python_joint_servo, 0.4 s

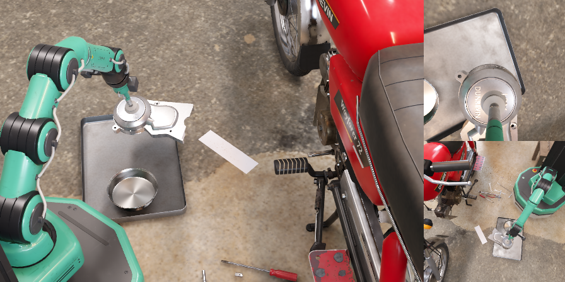R joints -21 52 2 80 -1 28 83, 627 218 191, 29 11 -95, 83 46 31, 0. Torso joints 38. Camera -318 -809 1577, 53 41 -75, 59 -80 -2
arm.servo_j([-0.369, 0.905, 0.035, 1.397, -0.010, 0.490, 1.455])
arm.gripper.move(0.000)
torso.move(0.038)

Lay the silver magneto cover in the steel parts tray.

arm.servo_j([-0.496, 1.191, -0.021, 1.086, -0.009, 0.740, 1.427])
